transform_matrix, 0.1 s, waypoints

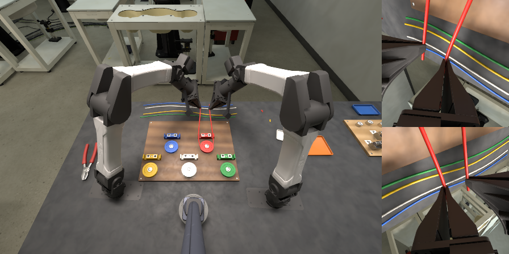R 427 -62 88, 20 56 -80, -18 82 53, 3. L 430 -8 90, 24 -54 -81, 8 84 -54, 3. Camera -87 4 636, 59 3 -81, 6 -100 0
right matrix: -0.963 -0.184 0.197 0.427 -0.042 0.825 0.564 -0.062 -0.266 0.535 -0.802 0.088; gripper: 0.003
left matrix: -0.969 0.081 0.235 0.430 -0.060 0.840 -0.539 -0.008 -0.241 -0.537 -0.809 0.090; gripper: 0.003

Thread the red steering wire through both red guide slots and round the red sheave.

right matrix: -0.966 -0.188 0.177 0.429 -0.059 0.829 0.556 -0.061 -0.251 0.527 -0.812 0.083; gripper: 0.000
left matrix: -0.972 0.092 0.217 0.432 -0.039 0.847 -0.531 -0.009 -0.232 -0.524 -0.819 0.086; gripper: 0.000
